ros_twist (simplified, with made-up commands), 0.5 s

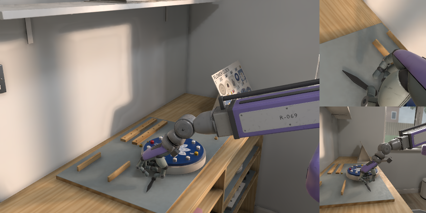R 625 160 36, 0 0 -100, 96 29 0, 4, tips 18 31 104, 18 64 105, 6 36 87, -9 31 78, -19 32 70. Base. Camera 69 958 650, 52 -79 -34, -83 -55 1

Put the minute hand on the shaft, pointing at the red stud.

twist: {linear: {x: 0.000, y: 0.000, z: -0.046}, angular: {x: 0.00, y: 0.00, z: 0.00}}
gripper: {position: 0.004}
thumb: {thumb_x: 0.000, thumb_y: 0.000, thumb_z: 0.000}
index: {index_x: 0.000, index_y: 0.000, index_z: 0.000}
middle: {middle_x: 0.000, middle_y: 0.000, middle_z: 0.000}
ring: {ring_x: 0.000, ring_y: 0.000, ring_z: 0.000}
little: {little_x: 0.000, little_y: 0.000, little_z: 0.000}
cmd_vel: {linear: {x: 0.000, y: 0.000}, angular: {z: 0.000}}
